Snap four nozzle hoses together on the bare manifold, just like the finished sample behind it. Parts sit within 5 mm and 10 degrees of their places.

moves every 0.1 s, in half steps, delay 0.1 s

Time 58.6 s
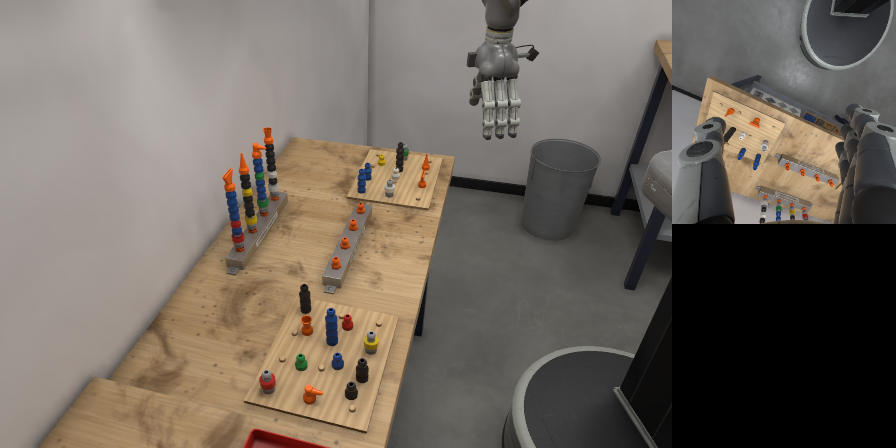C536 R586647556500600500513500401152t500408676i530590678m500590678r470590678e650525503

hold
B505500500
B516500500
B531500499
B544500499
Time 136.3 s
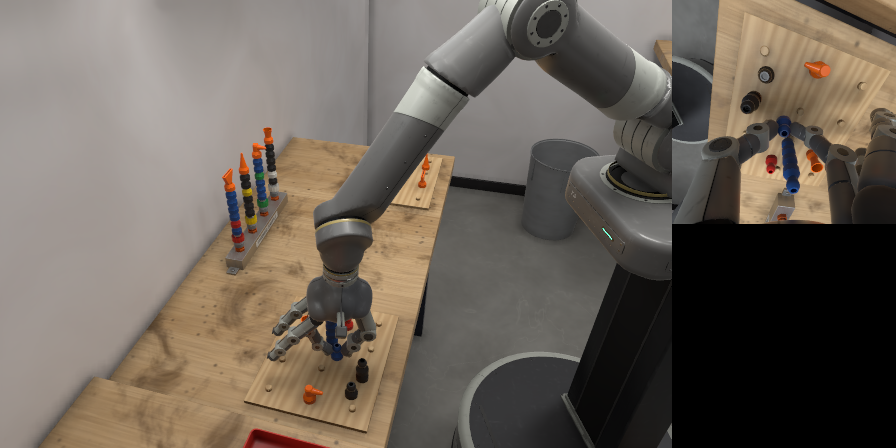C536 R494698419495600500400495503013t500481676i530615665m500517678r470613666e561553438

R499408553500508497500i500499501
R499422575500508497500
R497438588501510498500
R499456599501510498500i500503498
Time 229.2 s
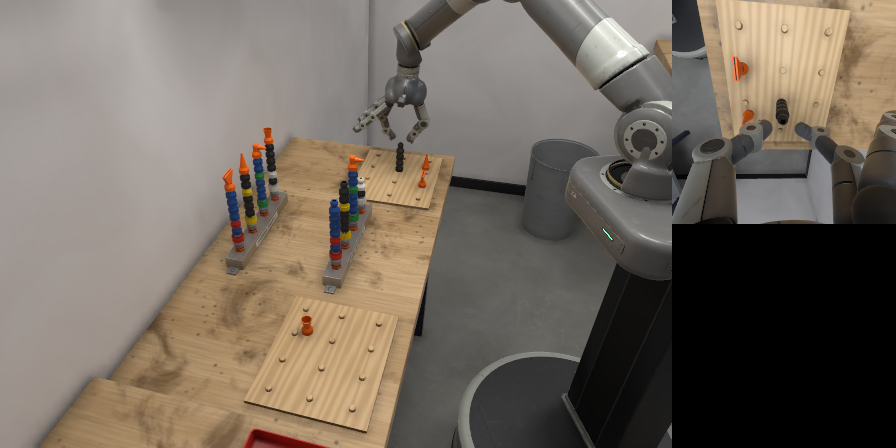C536 R539682599495600501404495528030t500472676i530623658m500525678r470624657e584559526

R501512498
R501522498
R500530500
R500528500
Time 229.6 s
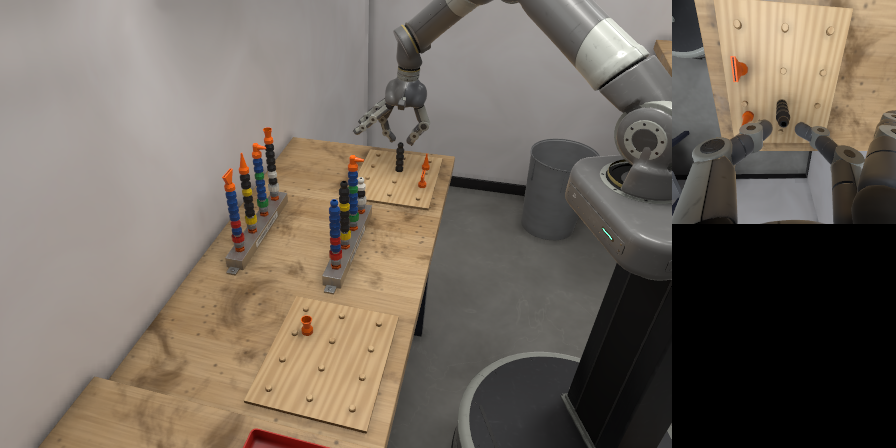C536 R539684599495600502404495528030t500472676i530623658m500525678r470624657e584560527

R500524500
R500516500
R500508500
hold
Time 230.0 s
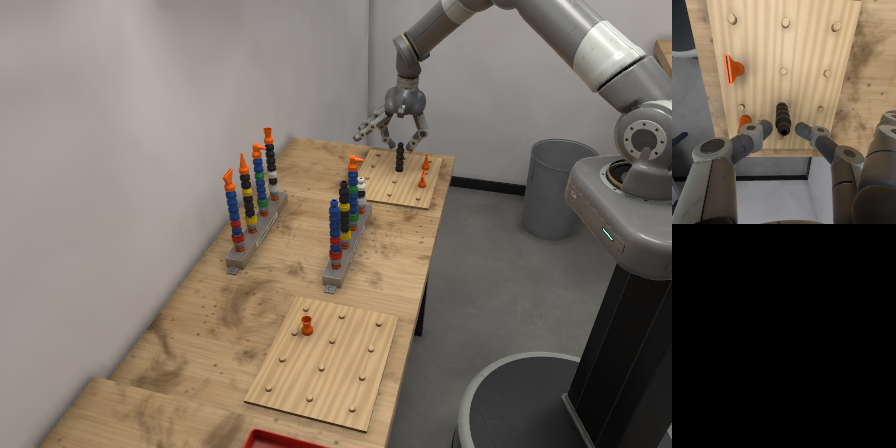C536 R539690599495600502404495528030t500472676i530623658m500525678r470624657e583563528

hold
Rt500504500m500496500
Rt500505500m500495500
Rm500495500
Rt500505500m500495500
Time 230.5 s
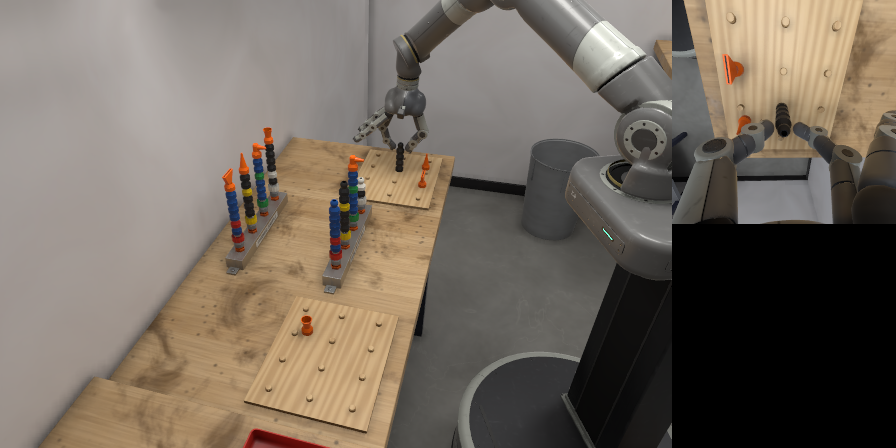C536 R539690599495600502404495528023t500475676i530623658m500522678r470624657e583563528

Rt500505500m500495500
Rt500505500m500495500
Rt500505500m500495500
Rt500501499m500498499
Rt500503498i500499500m500494497r500498502
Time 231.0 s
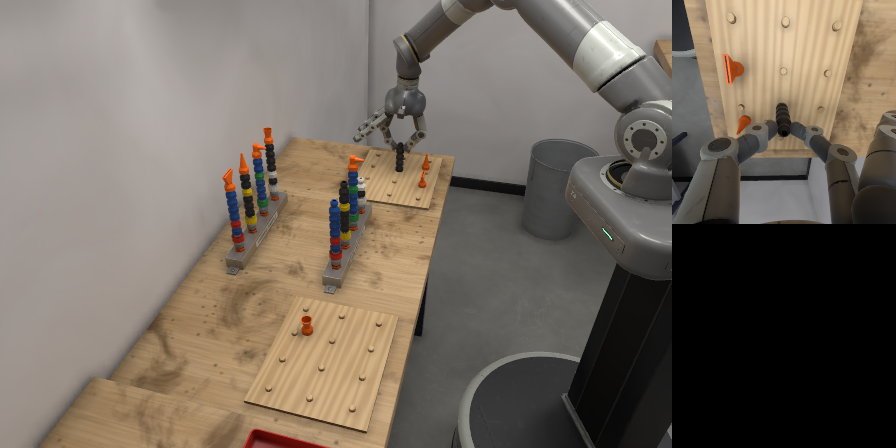C536 R539690599495600502404495528014t500480676i530623658m500518678r470624657e583563528

Rt500504498i500497503m500492496r500493506
R498498499t500505498i500495504m500492497
R498480496i500497503r500492506
R495458489i500497502r500492506
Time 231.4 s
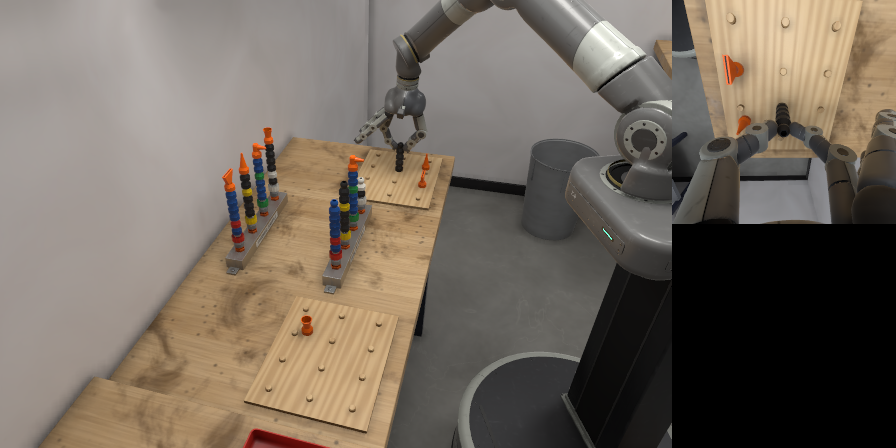C536 R539689599495600502404495528013t500480676i530619662m500516677r470619662e583563528

R484442467i500496503r500493505
R471438440i500498502r500493505
R463438425
R461442416
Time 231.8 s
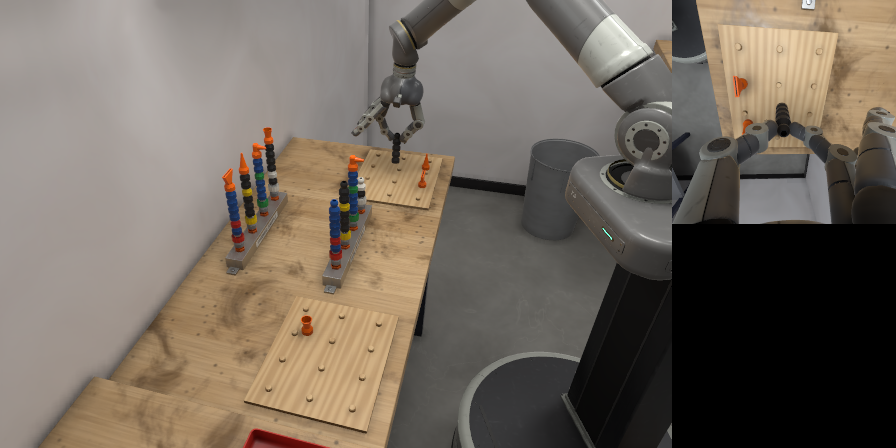C536 R534677590495600502404494528013t500480675i530613667m500516678r470611668e583555521

R458446414498498499500
R456450413
R456452410
R456454410
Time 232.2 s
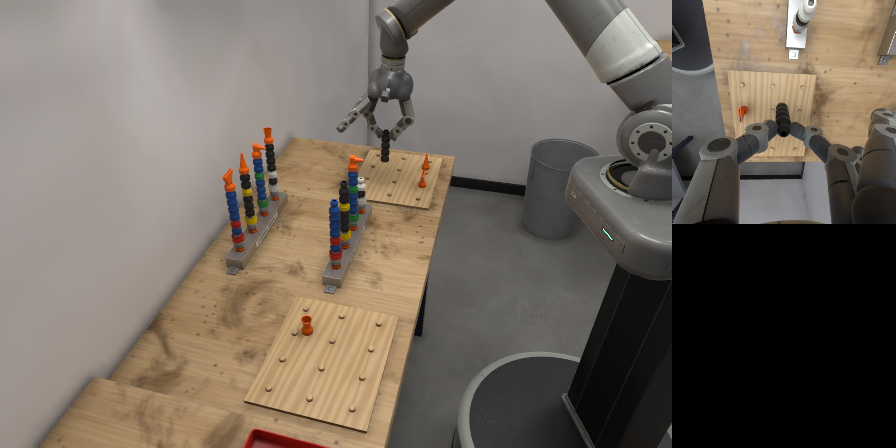C536 R526666573495600502404494528013t500480675i530615665m500516678r470609669e583544508

R456458410
R456462410
R456468410
R458476414
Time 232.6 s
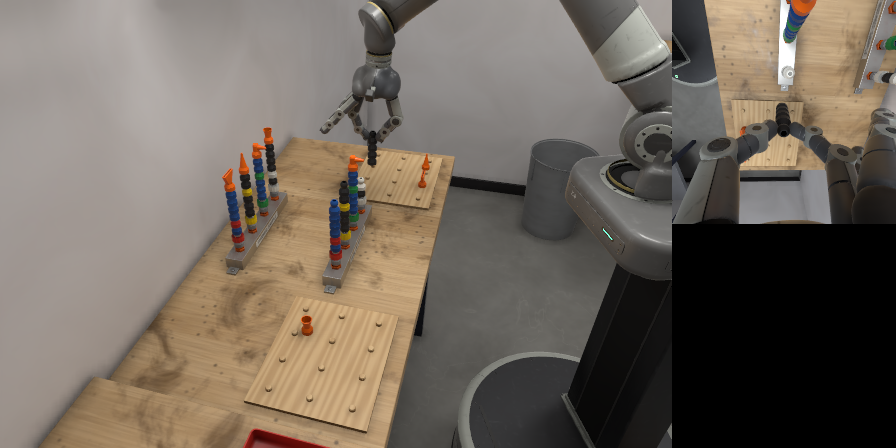C536 R515656551495600502404495528013t500480675i530615665m500516678r470609669e583537496

R469496437
R482514463
R492514484
hold
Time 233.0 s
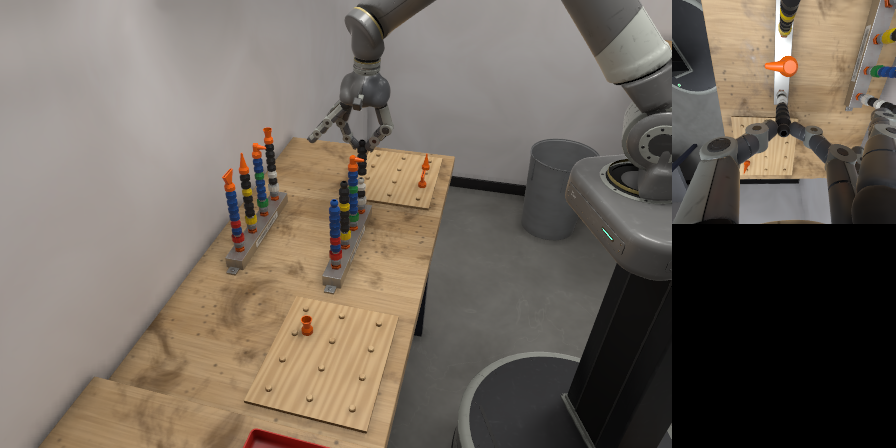C536 R509656539495600502404495528013t500480675i530615665m500516678r470609669e581535489

hold
hold
hold
hold
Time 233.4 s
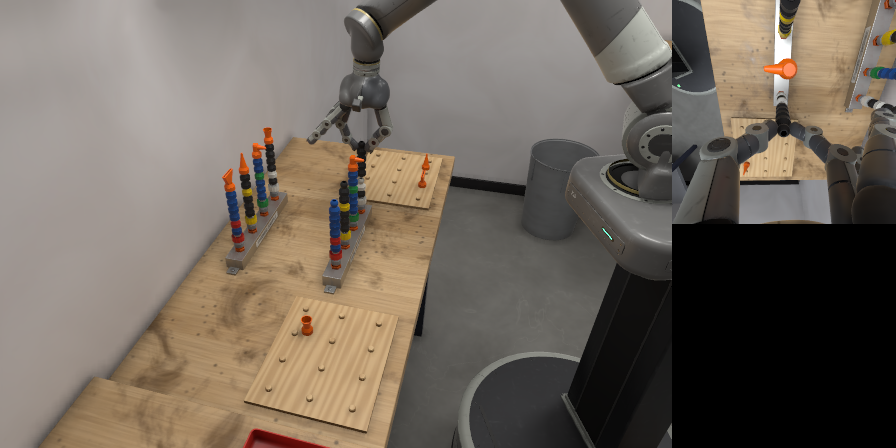C536 R509656539495600501404495528013t500480675i530615665m500516678r470609669e581535489

R498506499
R498512499
R498518499
R501520498
R501520498
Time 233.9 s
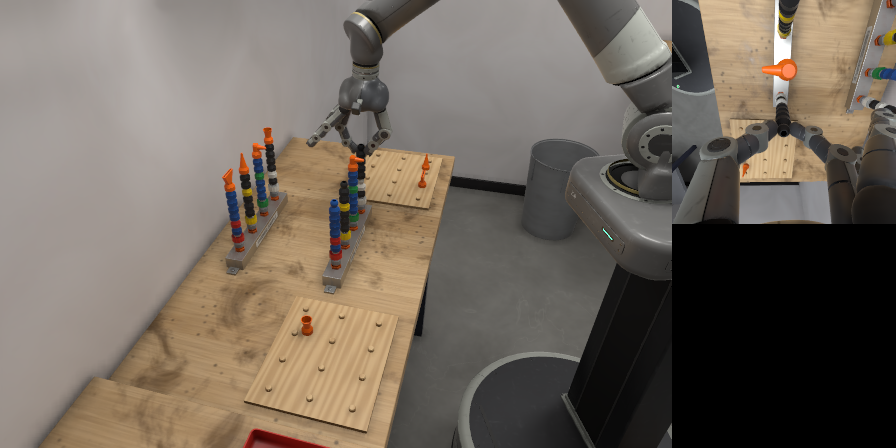C536 R508658539495600501404495528013t500480675i530615665m500516678r470609669e580536489

R500520500
R500518500
R501520498
R501524498
